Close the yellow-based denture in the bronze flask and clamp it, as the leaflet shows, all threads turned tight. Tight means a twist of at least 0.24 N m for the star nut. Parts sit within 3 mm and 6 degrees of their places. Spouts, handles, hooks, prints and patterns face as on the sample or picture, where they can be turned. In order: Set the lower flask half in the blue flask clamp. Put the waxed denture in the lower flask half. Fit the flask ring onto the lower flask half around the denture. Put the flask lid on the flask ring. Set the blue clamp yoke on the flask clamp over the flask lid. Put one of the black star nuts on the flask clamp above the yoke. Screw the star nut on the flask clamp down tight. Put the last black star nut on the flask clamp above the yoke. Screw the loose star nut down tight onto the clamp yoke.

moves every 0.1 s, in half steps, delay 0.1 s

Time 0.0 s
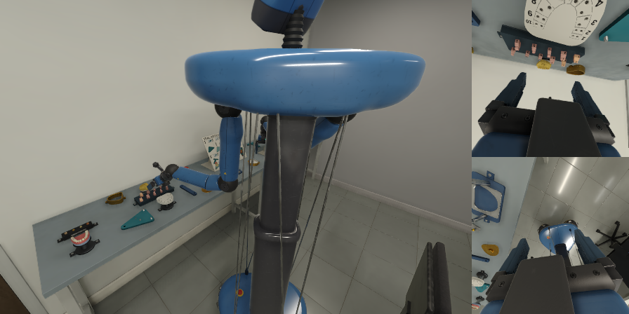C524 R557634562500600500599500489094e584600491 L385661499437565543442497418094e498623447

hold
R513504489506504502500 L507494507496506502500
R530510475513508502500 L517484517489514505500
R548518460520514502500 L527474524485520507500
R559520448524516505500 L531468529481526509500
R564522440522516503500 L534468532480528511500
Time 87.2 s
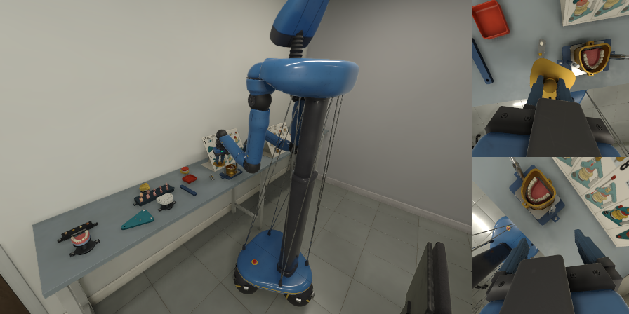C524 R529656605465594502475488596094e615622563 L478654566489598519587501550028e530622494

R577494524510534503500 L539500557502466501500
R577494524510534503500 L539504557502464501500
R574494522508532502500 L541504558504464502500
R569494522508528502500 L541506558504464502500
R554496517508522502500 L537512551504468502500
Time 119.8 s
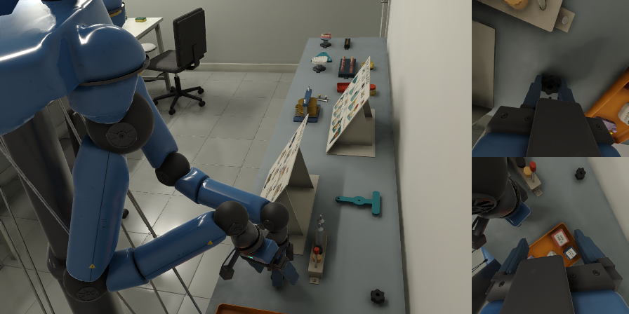C533 R507705431540591512574476437094e408667402 L507743459499600500491500400035e439667497

L500466500
L500448500
L500440500
L500444500
L500458500
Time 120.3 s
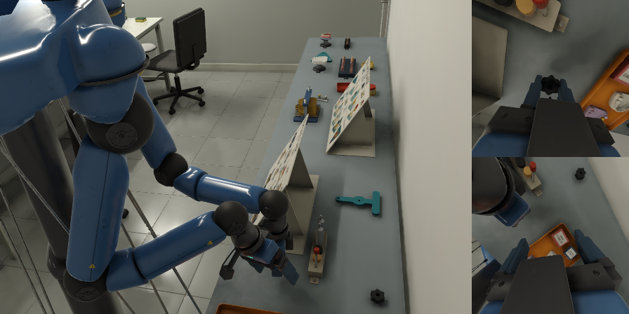C533 R507705431540591512574476437094e408667402 L507731459500600500491500400035e438668498

L500474500
hold
L500498500
hold
hold
R528512504504508502460 L473490518500494496500
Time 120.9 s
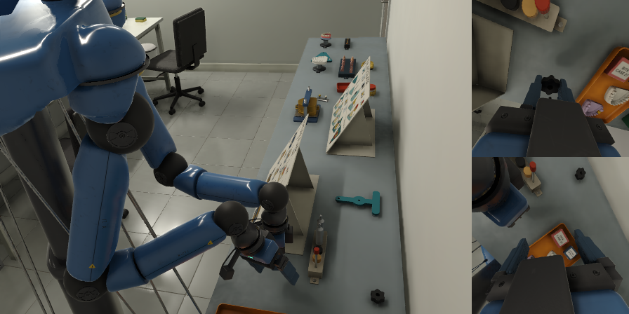C533 R507705431540591512574476437094e408667402 L507727459499600500491500400035e438668498

R561524506506516502500 L447482536500488494500
R581532508508520501500 L427478550502484494500
R589536511510522503500 L420474556501484492500
R593536511510524503500 L414474558501482492500
R593536509510524503500 L414474558503482492500
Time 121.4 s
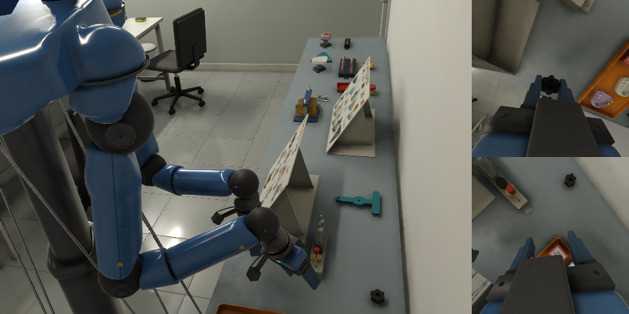C533 R526713433540591512563483424061e423672407 L491721471506600501503500400035e421673508

R593538509510524503500 L416472556503482492500
R593538509510524501500 L422470556501482492500
R593536509510524501500 L442466556501480492500
R591536511510524503500 L468462557501480492500
R589536511510524503500 L502454556501478490500
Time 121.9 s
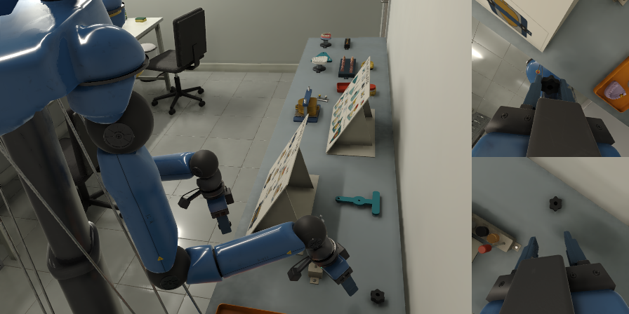C533 R552724435540591512544493410054e447674413 L471712486514599504521501402035e397673521

R583534508510522501500 L530448554501474486500
R565526505508516501500 L544450557501474486500
R540516503504510502500 L545456563501474486500
R520508503502506500500 L527472570499474484500
R506502502 L508490580499476484500
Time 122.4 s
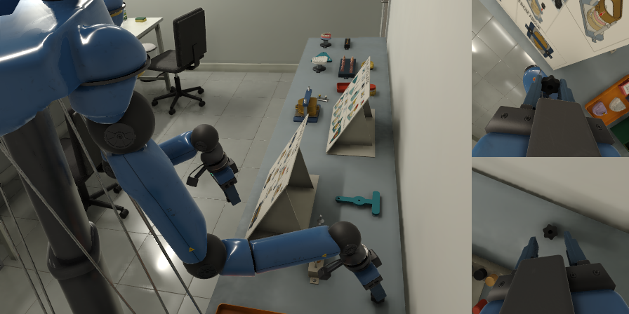C533 R569731437540591512529500404054e467671416 L480699503525596508544496410035e394673519

L487508589499478484500
L473518594497478484500
L469522595497478486500
L470522588499480486500
L477520568499484490500
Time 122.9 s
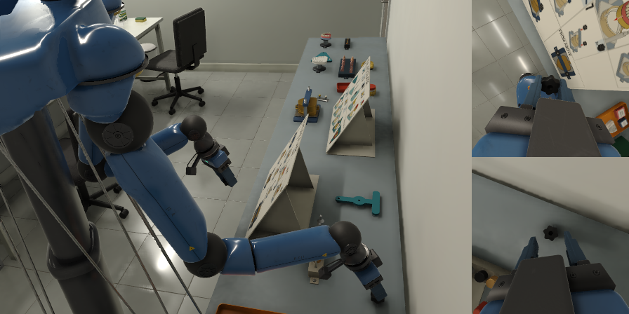C533 R569731437540591512529500404054e467671416 L476702525535593511559487420035e379669512

L483514547499488492500
L492508525
hold
hold
hold
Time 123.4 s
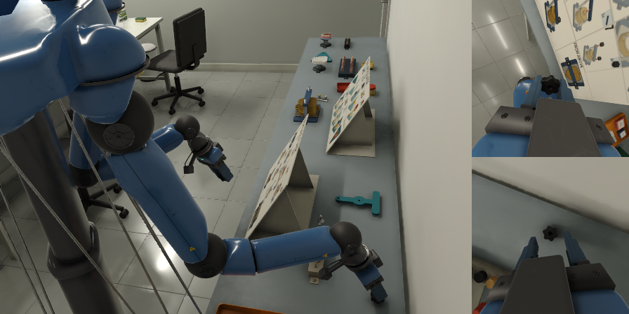C533 R570731437540591512529500404054e467671416 L473705536540591514565483426035e375667502

R512514505
R525530508500498500500
R521536507
R510534503
R502530502
